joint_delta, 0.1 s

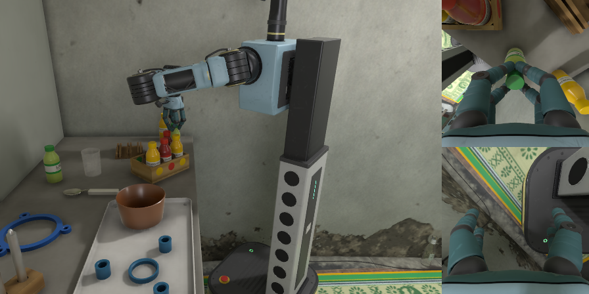R joints -19 12 -30 37 -162 27 106, -9 -258 431, -25 0 -97, 0 100 0, 112, tips 19 -66 131, 19 66 131, -19 66 131, -19 -66 131. L joints 72 42 -83 111 -104 90 63, 420 125 917, 0 0 -100, 100 -9 0, 0, tips 19 7 131, 19 -8 132, -19 -9 132, -19 9 132. Torso joints 721. Base. Camera -468 1078 1359, 52 -77 -38, -82 -57 3

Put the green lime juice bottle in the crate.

R500500500500500499500500t500500500i500500500m500500500r500500500 L518504516509523522502500t500496498i500508496m500509495r500492496 B500500500
